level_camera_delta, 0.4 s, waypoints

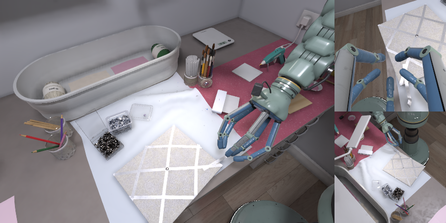R 153 442 220, -60 65 -46, 31 72 62, 38, tips 0 -25 191, 23 -8 192, 15 20 191, -15 20 192, -24 -8 191. Camera 567, -3 77 64, 100 4 0

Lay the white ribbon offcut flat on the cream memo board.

R486505499502500501509t500493500i507498500m504506500r496506500l494498500
